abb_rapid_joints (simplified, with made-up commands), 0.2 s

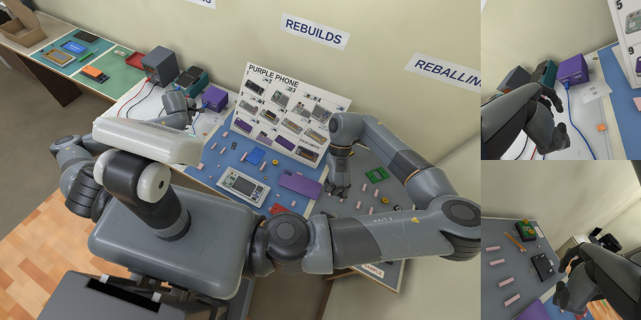R joints 83 94 -95 106 -73 108 9, 369 -361 140, 0 1 -100, -96 -27 0, 6, tips 17 30 107, 25 63 109, 6 44 75, -13 40 67. L joints 29 63 -41 123 30 -82 74, 561 238 79, -1 0 -100, -96 -29 1, 10, tips 17 -27 108, 25 -63 109, 6 -44 75, -13 -40 66. Torso joints 623. Base. Camera -36 -150 843, 51 14 -85, 28 -96 1
T_ROB_R: MoveAbsJ [83.2,94.5,-95.1,105.8,-72.6,107.8,8.9], v10, fine, tool0;
T_ROB_R: g_MoveTo 6.1;
T_ROB_R: Set_thumb [17.1,30.5,107.4];
T_ROB_R: Set_index [25.4,62.5,108.6];
T_ROB_R: Set_middle [5.6,43.7,74.9];
T_ROB_R: Set_ring [-13.1,40.1,66.8];
T_ROB_L: MoveAbsJ [28.6,62.9,-41.0,123.0,30.5,-82.3,74.3], v10, fine, tool0;
T_ROB_L: g_MoveTo 9.5;
T_ROB_L: Set_thumb [17.2,-27.5,107.6];
T_ROB_L: Set_index [25.4,-63.1,108.7];
T_ROB_L: Set_middle [5.6,-43.9,75.0];
T_ROB_L: Set_ring [-13.1,-39.9,66.3];
Set_torso [622.6];
Set_base [0.0,0.0,0.0];

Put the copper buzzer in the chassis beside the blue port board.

T_ROB_R: MoveAbsJ [82.6,96.1,-94.9,101.7,-73.6,109.2,5.8], v200, fine, tool0;
T_ROB_R: g_MoveTo 6.5;
T_ROB_R: Set_thumb [17.0,30.0,108.1];
T_ROB_R: Set_index [25.3,62.6,108.5];
T_ROB_R: Set_middle [5.6,43.8,75.4];
T_ROB_R: Set_ring [-13.3,40.1,66.9];
T_ROB_L: MoveAbsJ [29.3,60.5,-43.9,122.4,28.0,-82.3,75.4], v150, fine, tool0;
T_ROB_L: g_MoveTo 0.0;
T_ROB_L: Set_thumb [17.9,-32.4,105.4];
T_ROB_L: Set_index [24.9,-58.4,106.1];
T_ROB_L: Set_middle [5.6,-43.9,73.4];
T_ROB_L: Set_ring [-13.1,-41.0,65.3];
